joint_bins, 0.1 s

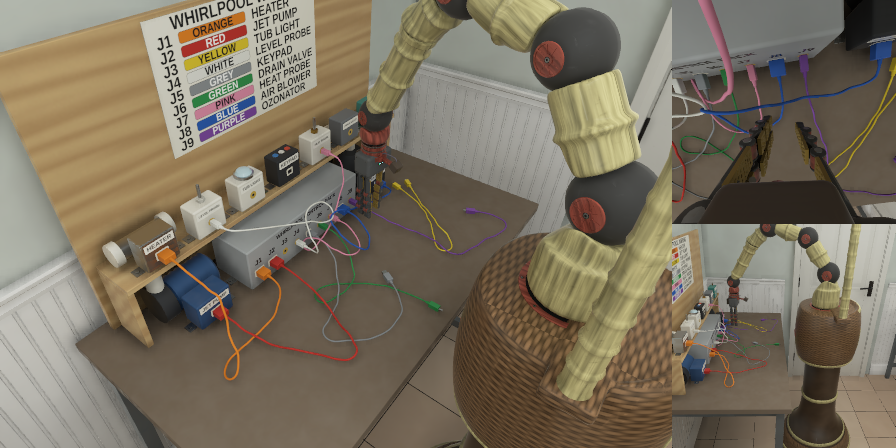R joints 20 36 32 82 1 29 -14, 598 -203 954, 0 1 -100, -12 -99 -1, 37. Torso joints 416. Base. Camera 1 693 1777, 48 -60 -64, -78 -62 -1

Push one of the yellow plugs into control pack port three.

136 134 125 121 128 132 123 71 128 128 128 128
